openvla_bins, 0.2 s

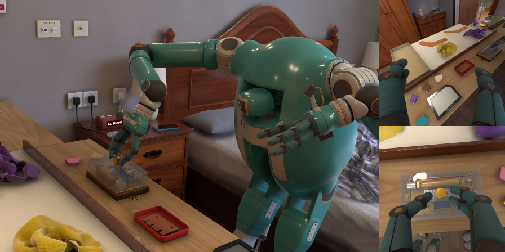R -216 97 1406, -47 88 -1, -59 -30 75, 32, tips 0 -27 145, 12 23 147, -12 21 146. L 173 30 990, -93 36 3, -2 -15 99, 126, tips 0 75 145, 12 -74 147, -12 -74 147. Base. Camera 630, 7 -95 -31

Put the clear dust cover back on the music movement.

128 128 128 128 128 128 75 128 129 128 128 128 128 128 129 129 128 128 128 128 128 128 255 128 128 128 128 128 128 128 128 128 128 128 128
